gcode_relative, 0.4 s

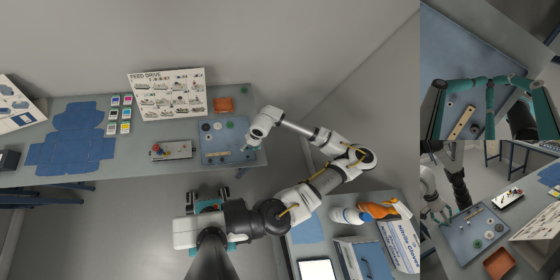R 387 -263 858, 1 0 -100, -100 -1 -1, 10, tips 0 -11 199, 10 6 199, -11 6 199. Base. Camera 104 -17 1791, 36 -4 -93, -12 -99 -1

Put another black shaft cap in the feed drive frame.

G91 G1 X11.4 Y80.4 Z31.2 A0.0 B0.0 C0.0 S0.0
